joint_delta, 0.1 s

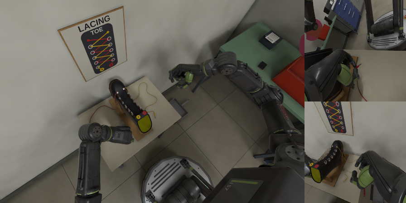R joints 48 55 -31 114 74 -72 58, 489 -183 239, -7 60 -80, 100 -1 -9, 5, tips 17 32 106, 18 62 108, 6 44 74, -10 40 66, -21 39 60. L joints 49 28 -47 79 90 -94 -100, 463 106 45, 15 -16 -97, 70 72 -1, 0, tips 17 -36 106, 19 -53 107, 6 -44 64, -10 -42 58, -22 -41 53. Torso joints 237. Base. Camera 314 154 800, 27 -34 -90, -62 -78 11

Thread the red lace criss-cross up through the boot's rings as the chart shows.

R508432480439478528501499t500500500i500500500m500500500r500500500l500500500 L484521522538494536564501t500496498i501503499m500500500r500500500l500500500
